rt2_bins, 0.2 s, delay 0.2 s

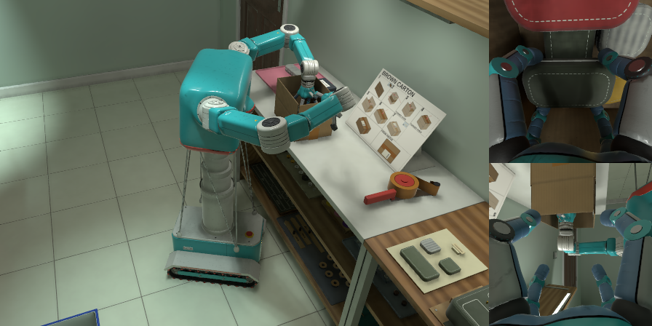R 452 -122 281, -18 79 -58, -78 24 57, 85, tips 0 -49 123, 49 0 123, 0 49 123, -49 0 123. L 390 229 54, 0 0 -100, -33 -94 0, 77, tips 0 47 124, 47 0 123, 0 -44 123, -43 0 123. Base. Camera 313 -1585 1112, -9 78 -61, 99 13 2

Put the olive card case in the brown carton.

0 128 128 128 128 128 128 80 128 128 128 128 128 128 128 128 128 128 128 128 128 128 128 128 128 128 128 128 128 128 128 128 128 128 128 128 128 128 128 128 128 128
